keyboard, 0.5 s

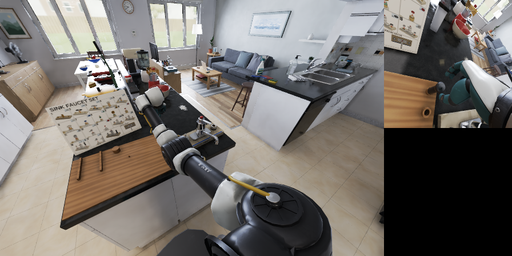R -210 460 669, 0 100 0, -20 0 98, 52, tips 15 13 124, 24 80 125, 6 81 125, -10 40 66, -21 39 59. Base. Head -42 38. Camera 624, 0 63 78, 100 0 0

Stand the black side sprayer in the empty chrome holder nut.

> f17 w1 q1
